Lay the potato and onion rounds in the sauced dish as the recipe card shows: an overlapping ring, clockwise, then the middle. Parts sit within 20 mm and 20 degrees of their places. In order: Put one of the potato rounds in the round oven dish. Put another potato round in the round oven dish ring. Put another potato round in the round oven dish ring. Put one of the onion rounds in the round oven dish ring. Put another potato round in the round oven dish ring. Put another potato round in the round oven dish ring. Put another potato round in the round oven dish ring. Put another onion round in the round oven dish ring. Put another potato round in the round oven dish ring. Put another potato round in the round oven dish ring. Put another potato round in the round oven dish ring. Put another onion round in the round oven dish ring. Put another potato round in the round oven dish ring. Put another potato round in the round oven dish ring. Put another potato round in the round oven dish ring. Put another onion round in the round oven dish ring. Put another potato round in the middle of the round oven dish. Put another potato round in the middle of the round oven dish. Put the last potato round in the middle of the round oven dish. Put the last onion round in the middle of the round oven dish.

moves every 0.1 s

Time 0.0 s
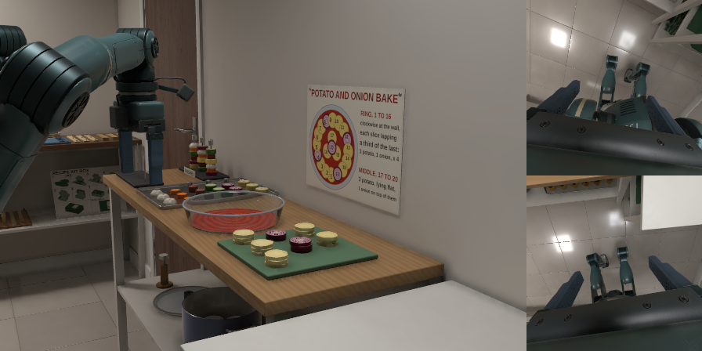C511 R448545485500600500559500420110e439504412 L380541515501600500559499419110e321510556

hold
R500498500 L500498500
R500493500e500493500 L500493500e500493500
R500486500e500485500 L500486500e500485500
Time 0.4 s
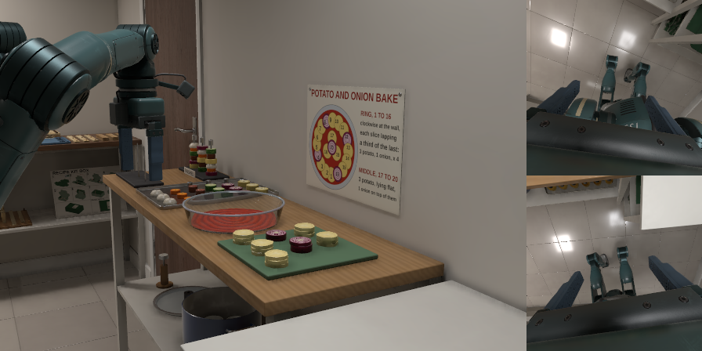C511 R448542486500600500560500420110e439503412 L380539515501600500558499419110e321509556

R500479500e500480500 L500480500e500480500
R500475500e499479501 L500475500e501479499
R500476500e499479501 L500475500e501479499
R500479500e500480500 L500479500e500480500
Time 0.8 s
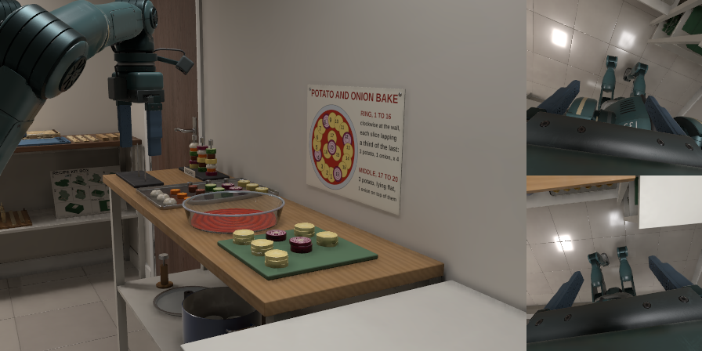C511 R448532485500600500560500420110e438494412 L380528515501600500559499419110e321500555

R500481500e501480500 L500481500e500480500
R500481500e501480500 L500481500e500480500
R500480500e500480500 L500480500e500480500
R500480500e500480500 L500480500e500480500
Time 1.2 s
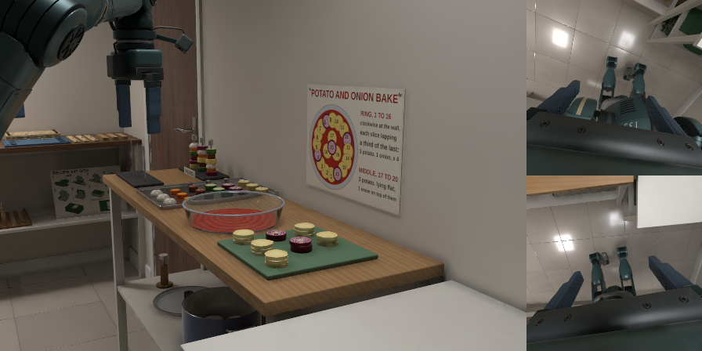C511 R448523486500600500559500420110e439485412 L380519515501600500559499419110e321491555

R500480500e500480500 L500481500e500480500
R500481500e500480500 L500481500e500480500
R500481500e500480500 L500480500e500480500
R500483500e500480499 L500483500e499481501
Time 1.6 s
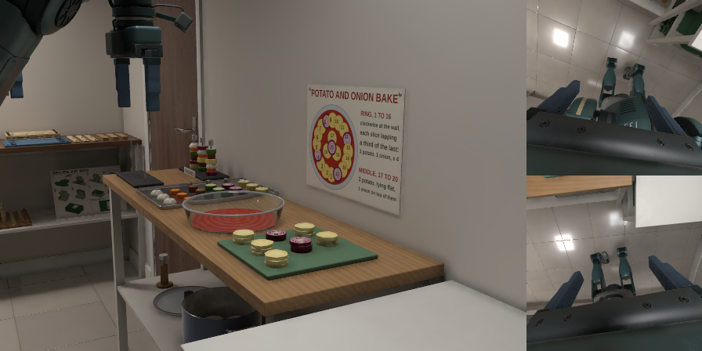C511 R448514486500600500559500420110e439476412 L380511515501600500558499419110e321481555

R500489500e501483498 L500489500e499484502
R500496500 L500496500
hold
hold
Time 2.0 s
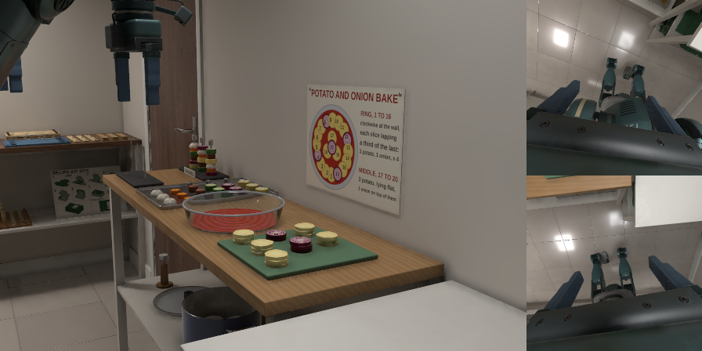C511 R448513486500600500559500420110e439472412 L380509515501600500559499419110e321477556

hold
hold
R500499500 B501501500
B503504501
B507507502
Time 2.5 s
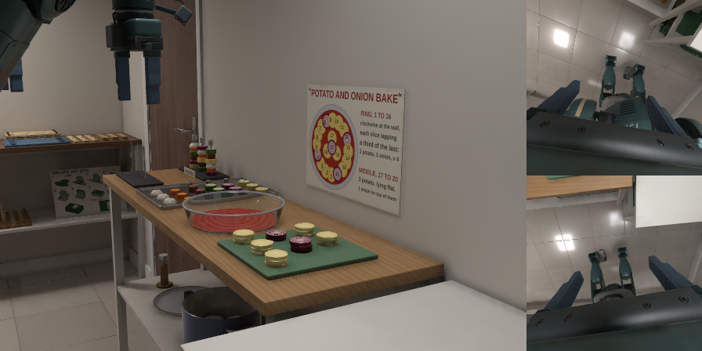C511 R448512487500600500560500420110e439472413 L380509516501600500559500419110e321477556

B511511503
B514515504
B517518505
B519521506
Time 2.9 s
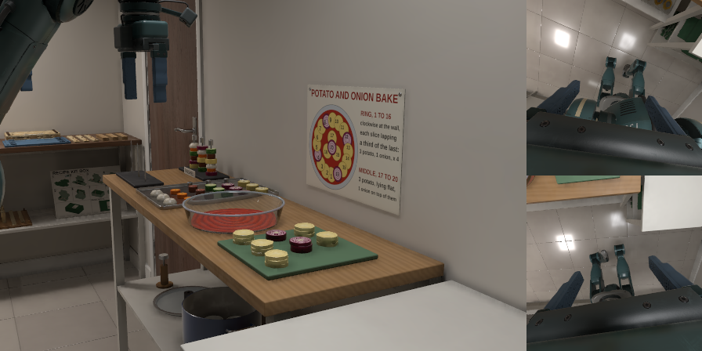C511 R448512498500600500561500421110e440472423 L381509526501600500560499420110e321477565

B522524507
B525527507
B528529508
B529531509
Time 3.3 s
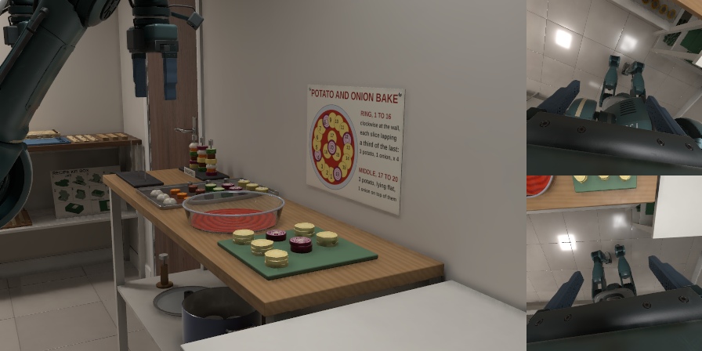C511 R449512517500600500563500422110e443472441 L381509544501600500562499421110e320477580

B531534509
B532535509
B534536510
B535537511
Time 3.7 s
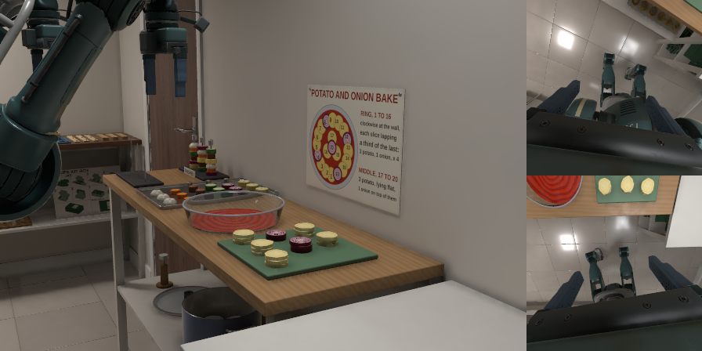C511 R450512542500600500565500424110e446472464 L381509566501600500564499423110e318477600

B535538511
B535538510
B535538510
B534537510
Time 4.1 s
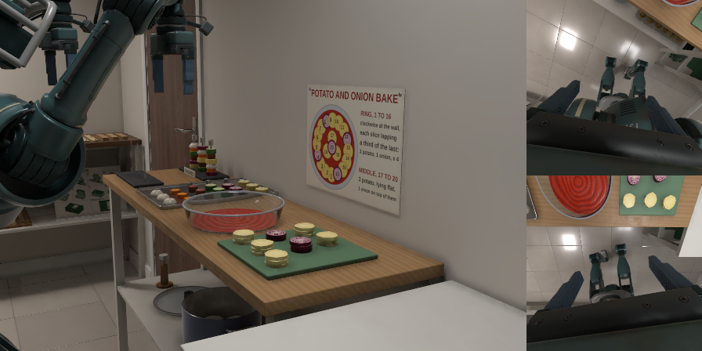C511 R449512568500600500567500426110e448472491 L379509590501600500566499425110e316477622

B533537510
B533536510
B532534510
B530532509
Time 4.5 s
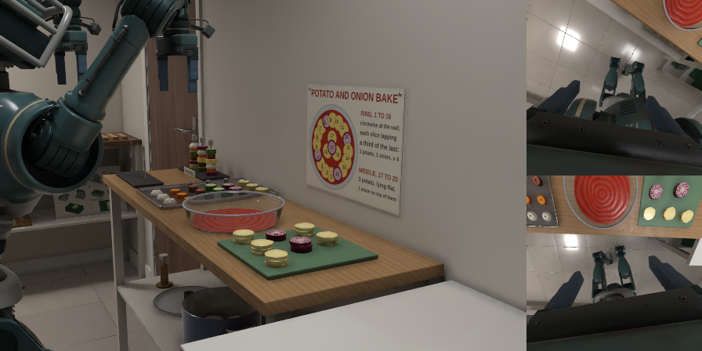C511 R448513592500600500570500428110e449472515 L377509613501600500569499427110e313477642

B527530508
B525527507
B523524507
B520521506
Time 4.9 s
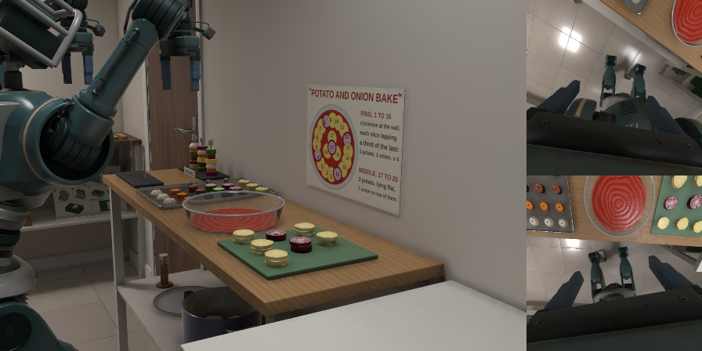C511 R447512608500600500571500430110e449472534 L376509627501600500570499429110e311477658

B517519505
B515516504
B511512503
B508508502
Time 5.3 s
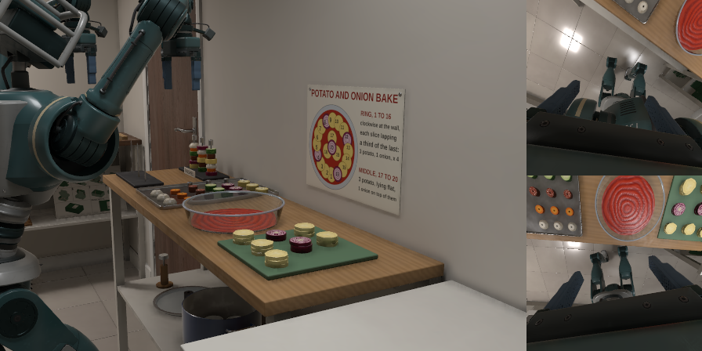C511 R445513620500600500572500431110e449472545 L374509638501600500571499430110e309477667

B504504502
hold
hold
hold
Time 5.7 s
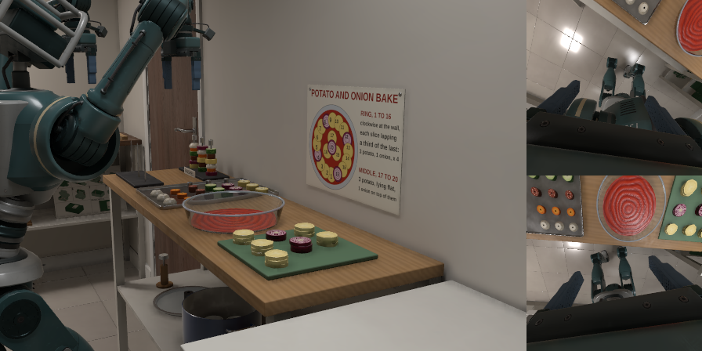C511 R445512621500600500572500431110e449472547 L374509639501600500571499430110e308477669

hold
hold
R505507494500500500460
R510516486500501500460e515510486
R517526477500502500460e523517477
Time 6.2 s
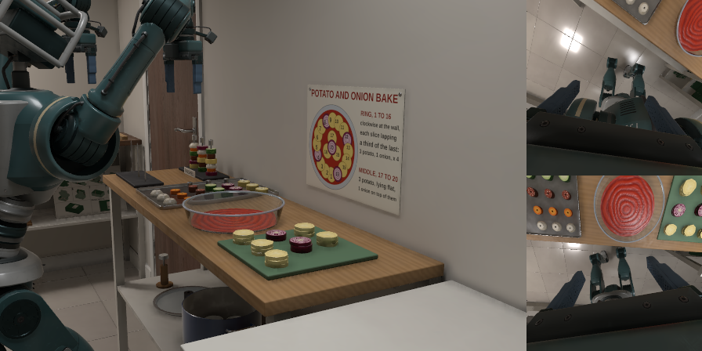C511 R447515619500600500572500431104e452474544 L374509639501600500571499430110e308478669

R523534471500504500466e525520470
R525537469500505501500e527526468
R525537468499506500500e524528468
R524537468499506500500e518528468
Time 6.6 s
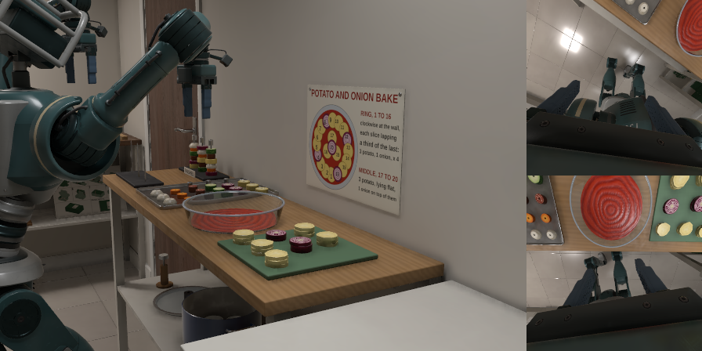C511 R457529607500600501567501426068e463484530 L374509639501600500571499430110e308477669

R524536468500506500500e518533468
R524536469500506500500e516535469
R525537469499506500500
R524537469499506500500e509538470
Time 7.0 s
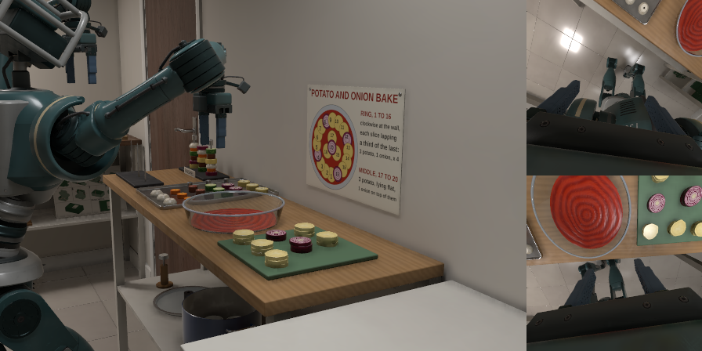C511 R470548591500600500559500419066e470499516 L374509639501600500571499430110e308477669

R524537468500506500500
R525538468500507500500
R524538469499506500500e499538473
R523539470499505500500
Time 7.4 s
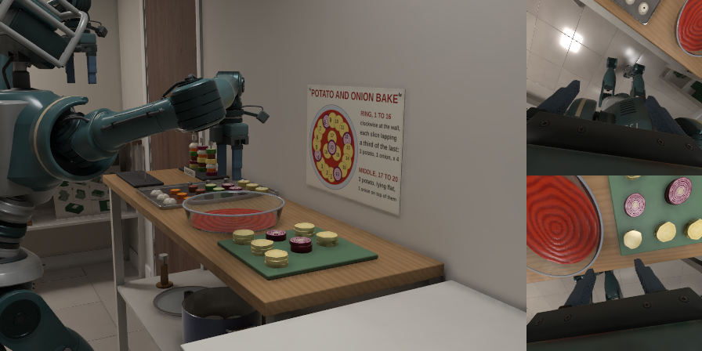C511 R481565577499600500551500414066e471517503 L374509639501600500571499430110e308477669

R522538472500505499500
R516531479500503499500
R510521487
R505511494
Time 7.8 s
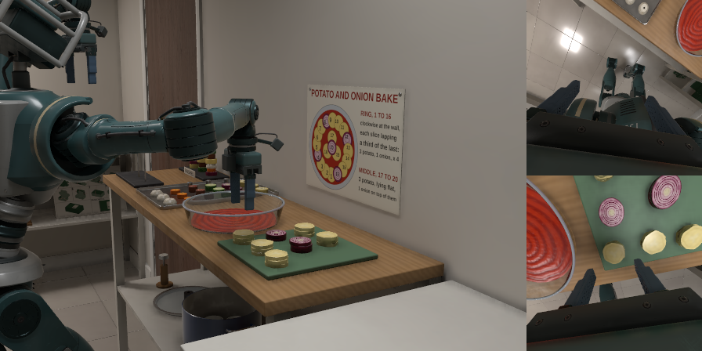C511 R488578568500600500547500412066e469527495 L374509639501600500571499430110e308477669

hold
R500500500
hold
R499501500
R499507501
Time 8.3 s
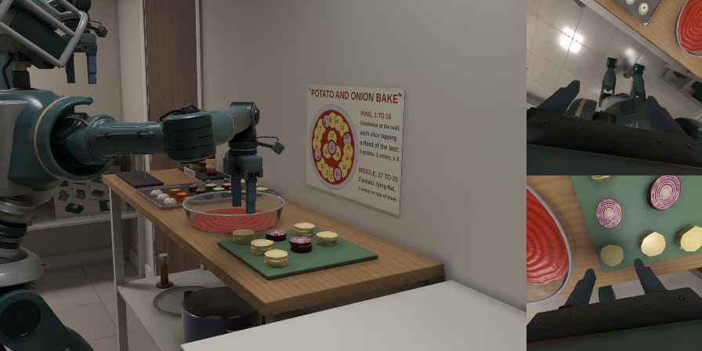C511 R488580567500600500547500412066e469528495 L374509639501600500571499430110e308477669

R500515502
R500525503e503506503
R499532503
R499528501
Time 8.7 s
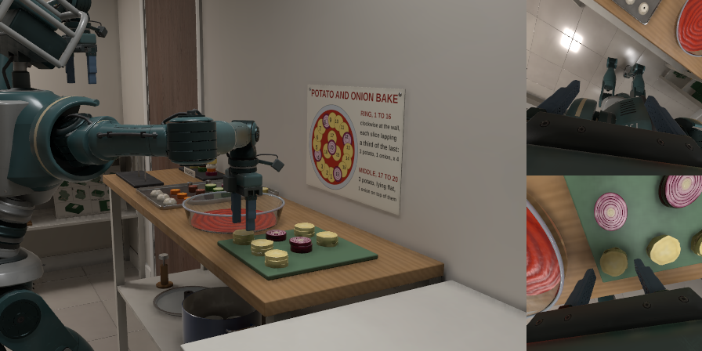C511 R488591569500600500547500412066e469530496 L374509639501600500571499430110e308478669

R500517500
R500508500
hold
R500500500
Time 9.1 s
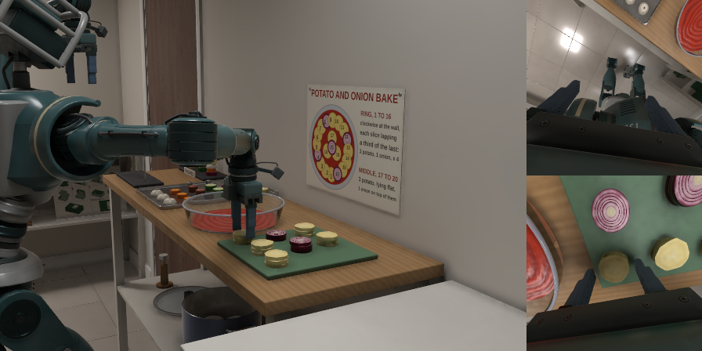C511 R488595569500600500547500412066e470530496 L374509639501600500571499430110e308477669

R500500500500501500479
hold
hold
hold
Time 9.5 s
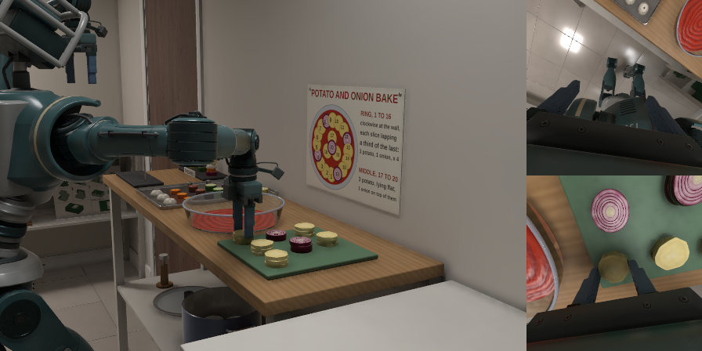C511 R488595569500600500546500411049e470530496 L374509639501600500571499430110e308478669

hold
hold
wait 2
R499489501
R497479505
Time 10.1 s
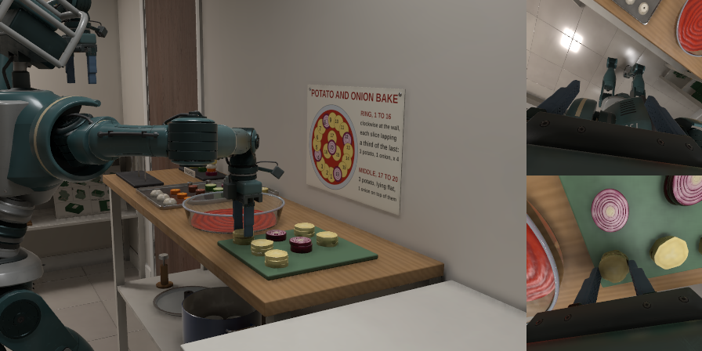C511 R488593569500600500546500411047e470530496 L374509639501600500571499430110e308478669

R489476518
R480477532
R473485541
R471494544
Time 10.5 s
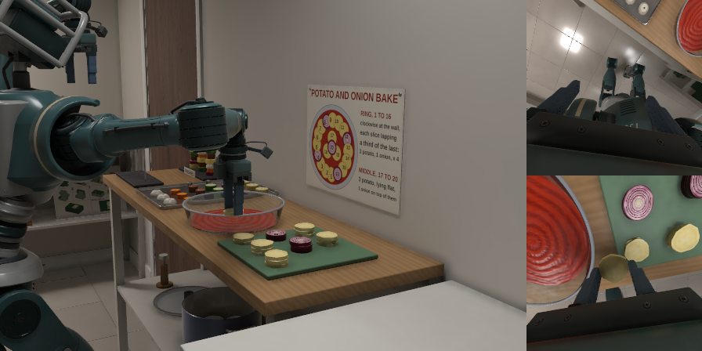C511 R480584581500600500546500411047e475524506 L374509639501600500571499430110e309477669

R471499545
R471501545
R471502545e508485551
R473502543e504486551
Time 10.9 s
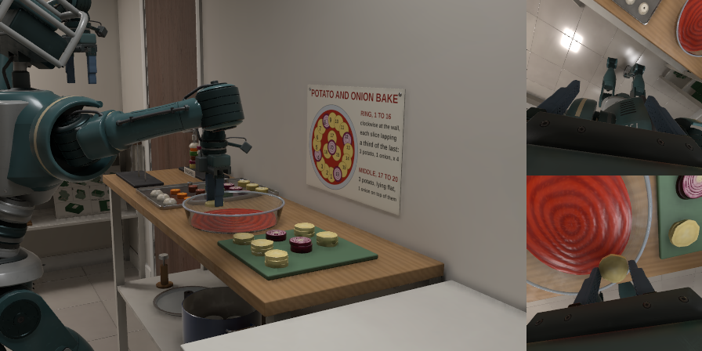C511 R467584601500600500546500411047e480516528 L374509639501600500571499430110e309477669

R478502534
R485502523
R493501511
R498500503500499500500
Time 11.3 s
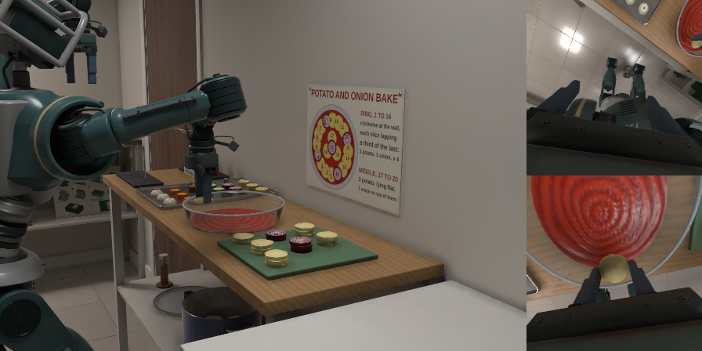C511 R459585612500600500547500411047e480514541 L374509639501600500571499430110e308477669

hold
hold
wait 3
R501499500
hold
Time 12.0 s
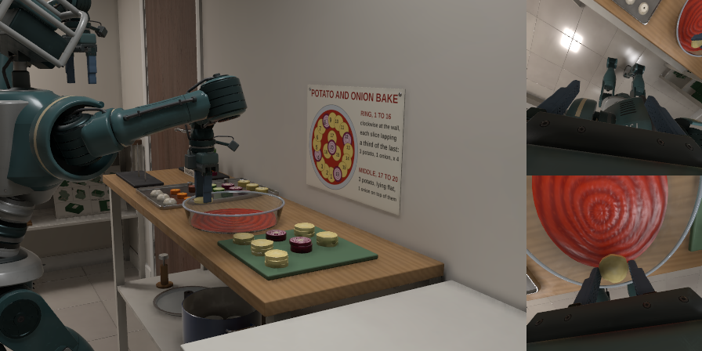C511 R459584612500600500547500412047e480514541 L374509639501600500571499430110e308477669

hold
hold
R500509500
R500518501
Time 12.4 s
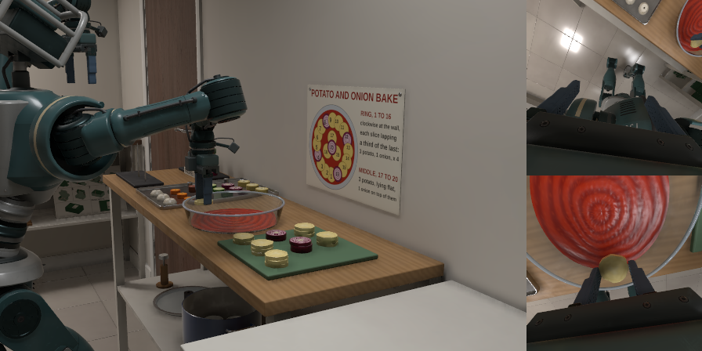C511 R459587612500600500547500412047e480515541 L374509639501600500571499430110e308477669

R500527501
R499532502
R499526501501500500500
R500516501501500500510
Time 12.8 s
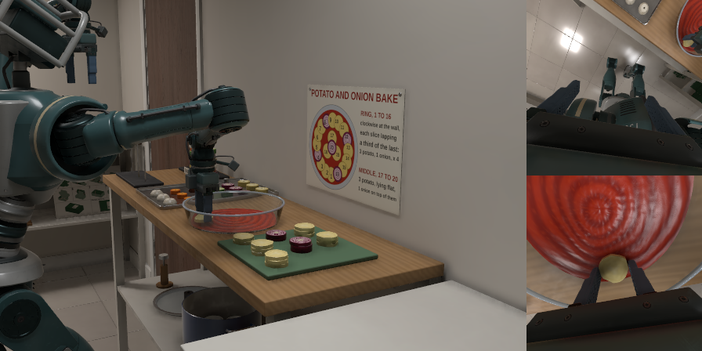C511 R459599612500600500547500412047e481520544 L374509639501600500571499430110e308477669

R500507500
hold
hold
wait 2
R500490500e498492500
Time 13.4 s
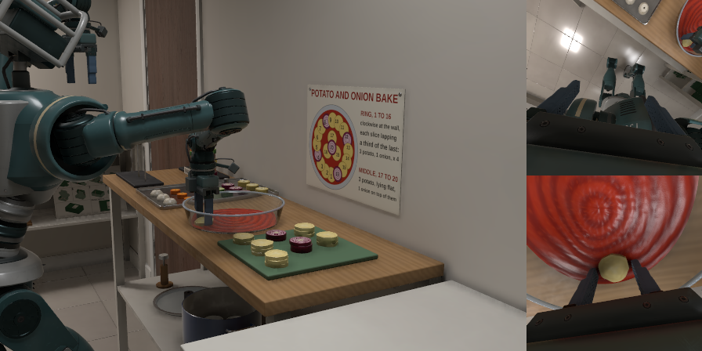C511 R459600612500600500547501412057e481521544 L374509639501600500571499430110e308477669

R501479499500500500509
R504467493500501500500
R510461485500503500500
R517467474500505500500
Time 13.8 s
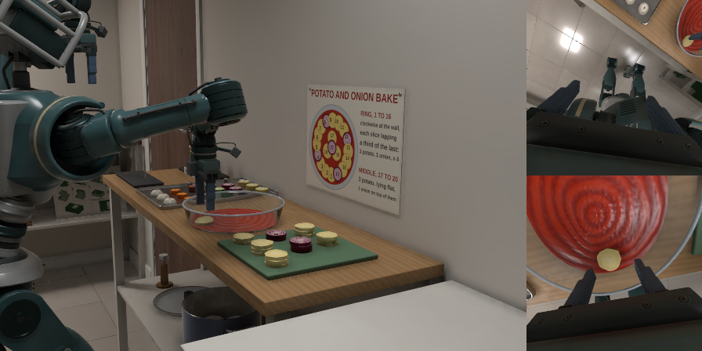C511 R461586609500600501545501411066e480516537 L374509639501600500571499430110e308477669

R523478465499506500500
R526490459499506500500
R527499457500506500500e491511453
R527506457500506500500
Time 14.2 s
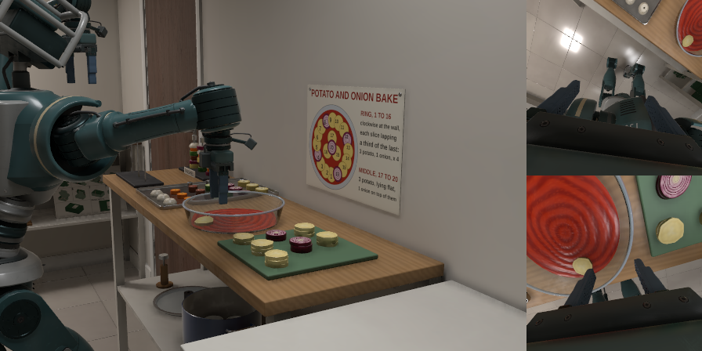C511 R473581592500600501537501407066e478518517 L374509639501600500571499430110e308478669

R527509458499506500500
R527513458499506500500
R525516461499505500500
R519515470499503500500
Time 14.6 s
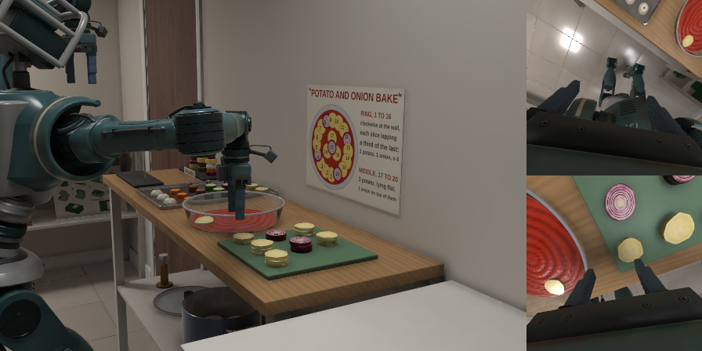C511 R485586574500600500528500404066e472528500 L374509639501600500571499430110e308478669

R512512481
R506506491500501499500
hold
hold
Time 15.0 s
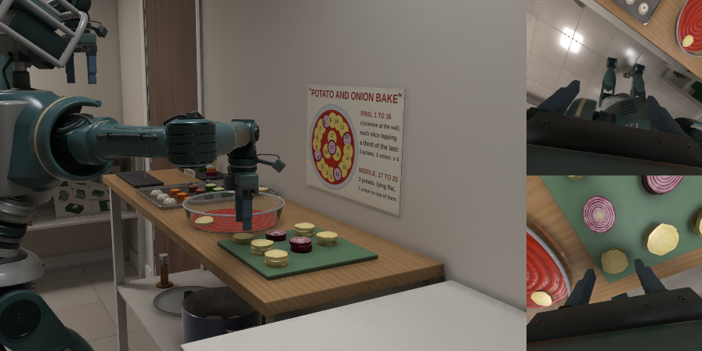C511 R488589568500600500527500404066e469531496 L374509639501600500571499430110e308478669

hold
R500500500
hold
R500504500
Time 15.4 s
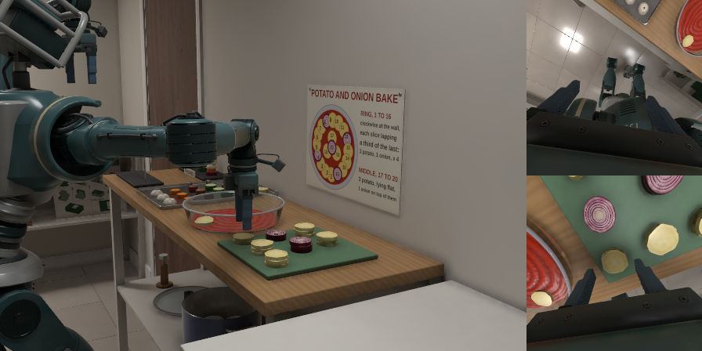C511 R488589569500600500527500404066e469531496 L374509639501600500571499430110e308478669

R499511500
R499516499
R499517499
R499512499
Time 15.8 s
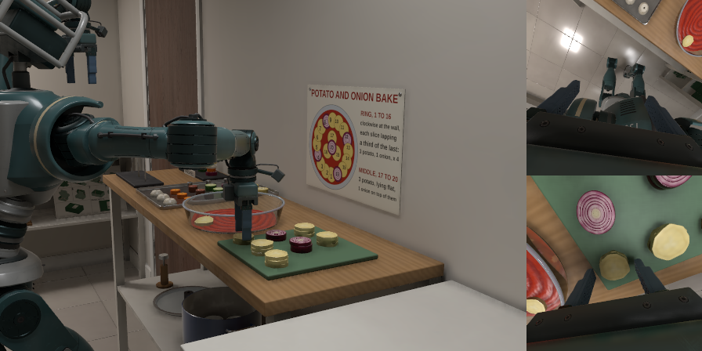C511 R488596568500600500527500404066e470532496 L374509639501600500571499430110e308478669

R500505500
R500501500
hold
R500500500500500501479
hold
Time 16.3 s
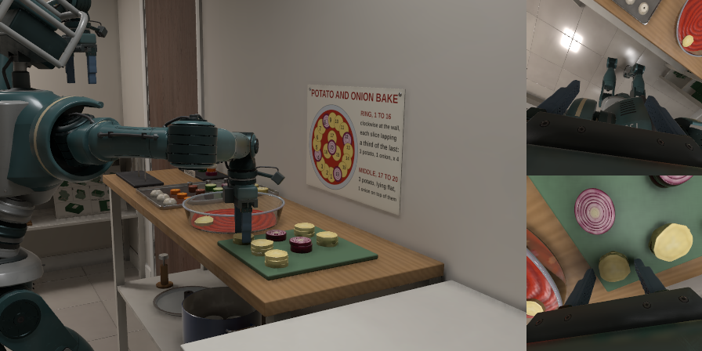C511 R488597568500600500527500404063e470532496 L374509639501600500571499430110e309478669

hold
hold
hold
hold
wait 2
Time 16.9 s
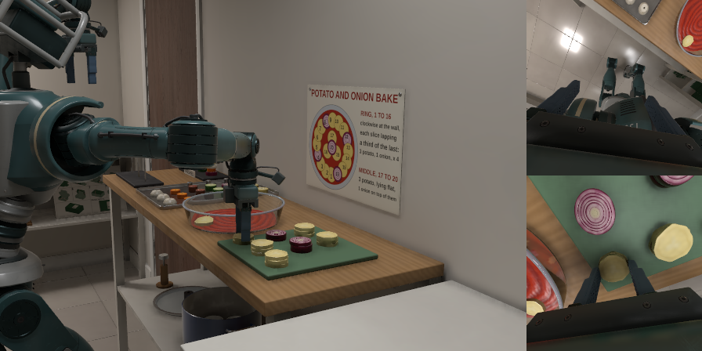C511 R488597568499600500527500404047e470532496 L374509639501600500571499430110e308478669

R499489501
R498478504
R491473517498501499500e508485514
R482473532496502498500e516474531
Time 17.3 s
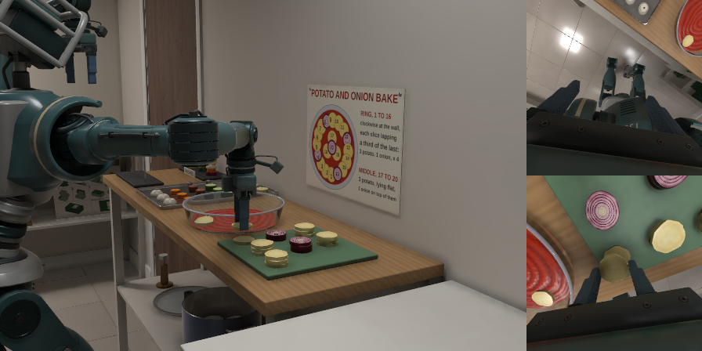C511 R486589572500600499526499403047e471529499 L374509638501600500571499430110e308477669

R477481541494504498500
R475491544494505498500
R475497546494505498500
R474499546494505498500
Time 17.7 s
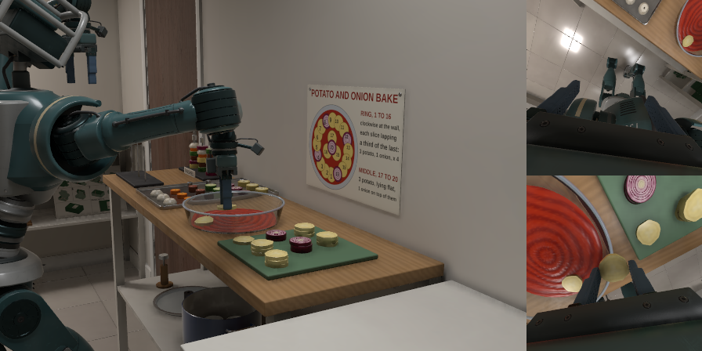C511 R475583590503599490520489403047e479517522 L374509639501600500571499430110e309477669

R474499546494505497500e503481566
R474499546494505497500
R474498546494505497500
R474498545495504497500
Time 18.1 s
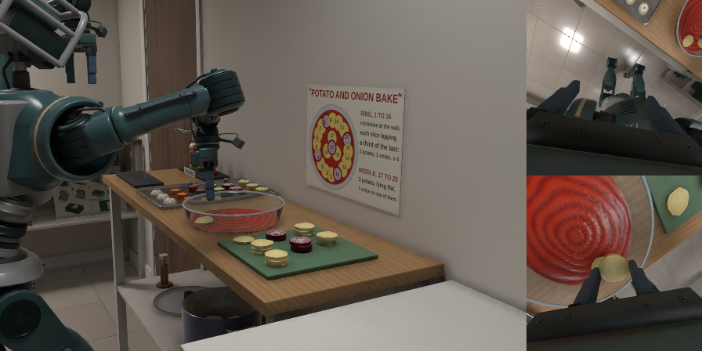C511 R463583611506598479511478403047e478511552 L374509639501600500571499430110e308477669

R480498536497502498500
R486499524
R493499512
hold
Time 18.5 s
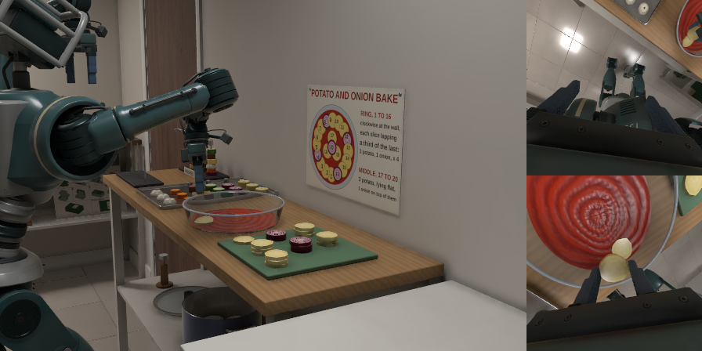C511 R456582622508597476509475403047e474511566 L374509639501600500571499430110e308477669

hold
hold
R501509499e500501501
R502518498e501505502
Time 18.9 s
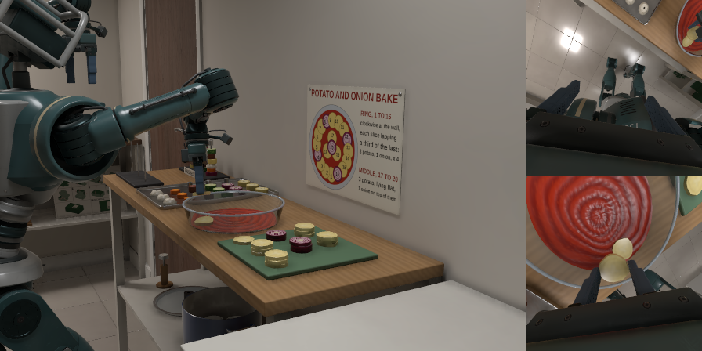C511 R456584622508597476509476403047e474511566 L374509639501600500571499430110e308477669

R502528497e503512502
R502533497e504515502
R501527497
R501516498500500500510
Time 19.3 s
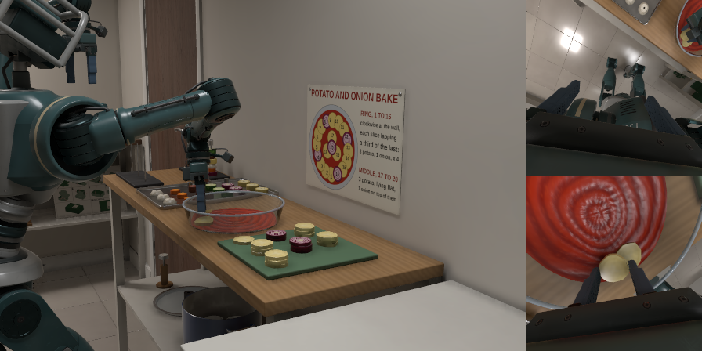C511 R457595621507597476509476403047e475517567 L374509639501600500571499430110e308477669

R500507499
hold
hold
hold
hold
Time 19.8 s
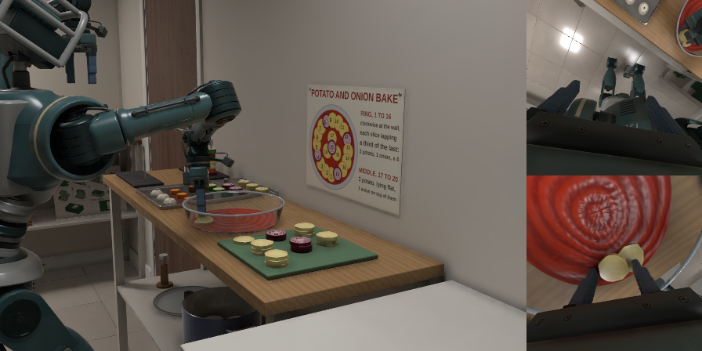C511 R457598621507597476509476403057e475518567 L374509639501600500571499430110e308477669

R500490501
R500478502501500500509
R503465497502501501500
R507457489502503501500
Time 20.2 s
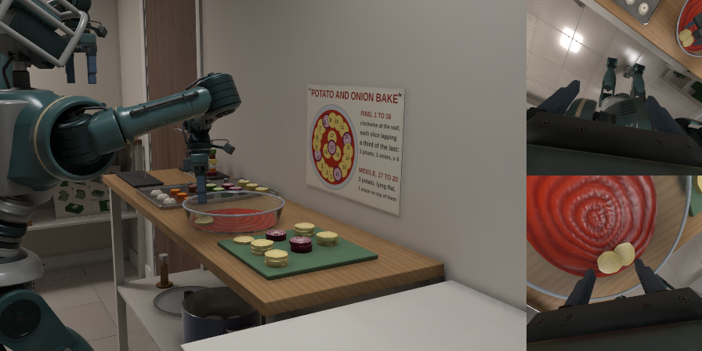C511 R458586620506597478508478403066e475514564 L374509639501600500571499430110e308477669

R514464477504504500500
R520475466505505500500e507490449
R524487458505506501500e506498442
R525496455506506501500e504507439
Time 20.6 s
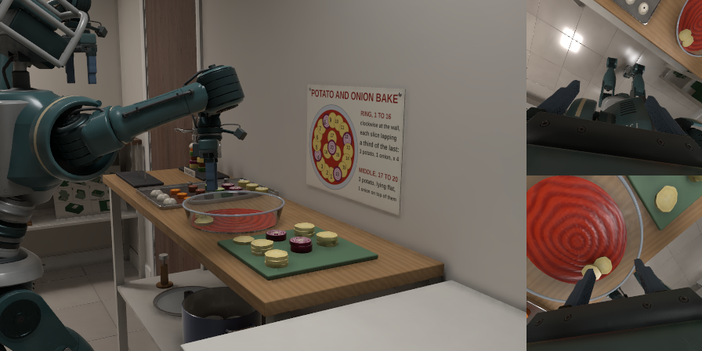C511 R467577604504599486500486401066e478509543 L374509639501600500571499430110e308477669

R525503455506505501500e501515438
R524507456505505501500e496518441
R524512456505506501500
R523516457505506502500
